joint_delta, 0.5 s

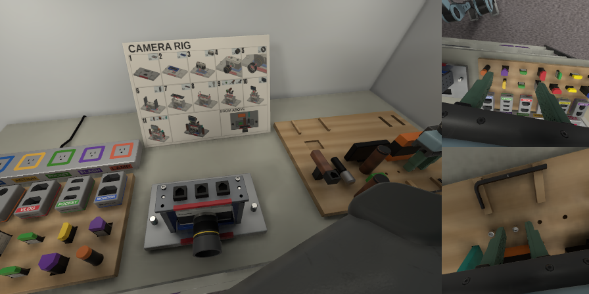R joints 51 120 -64 98 -61 51 173, 244 -683 40, -1 0 -100, 30 95 -1, 32. L joints 155 62 -93 125 -61 103 -139, 367 272 270, 0 0 -100, 42 91 0, 70. Torso joints 365. Base. Head -27 47. Camera 200 -36 466, 61 -31 -73, -45 -89 0

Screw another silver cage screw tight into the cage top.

R496497497500498492507468 B500500500
